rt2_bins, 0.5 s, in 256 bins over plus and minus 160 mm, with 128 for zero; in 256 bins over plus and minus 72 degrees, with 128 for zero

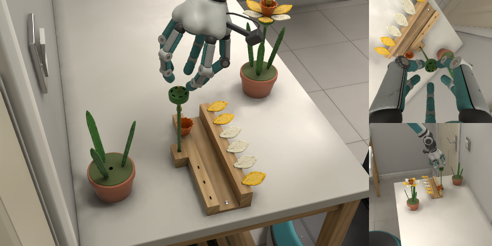R 645 47 223, 33 10 -94, 92 -24 30, 49, tips 0 -32 147, 31 -10 147, 19 27 146, -19 26 147, -31 -10 147. Base. Camera 822 677 704, -20 -71 -68, -96 27 0

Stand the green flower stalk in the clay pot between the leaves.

0 137 133 102 128 128 128 191 128 132 128 124 130 128 127 125 128 130 124 128 132 129 128 128 128 128
